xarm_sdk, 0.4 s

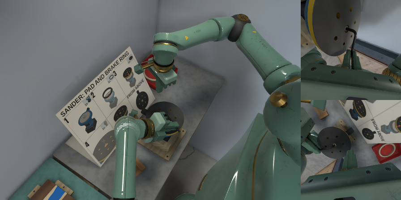R 435 -195 1135, 0 0 -100, 90 -43 0, 0. L 322 -120 1074, -48 -73 -48, -24 -42 88, 6. Base. Camera 209 309 1810, 27 -53 -81, -85 -52 6
right.set_servo_cartesian([435.1, -194.6, 1134.6, 179.9, -0.1, 64.4])
right.set_gripper_position(0)
left.set_servo_cartesian([321.8, -120.2, 1073.8, 118.9, 1.5, -32.5])
left.set_gripper_position(43)
base.move(0.0, 0.0, 0.0)

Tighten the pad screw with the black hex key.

right.set_servo_cartesian([435.5, -193.9, 1134.6, 179.9, 0.0, 64.4])
left.set_servo_cartesian([328.5, -113.4, 1073.5, 119.5, 0.5, -39.1])
left.set_gripper_position(3)
base.move(0.1, 0.0, 0.0)
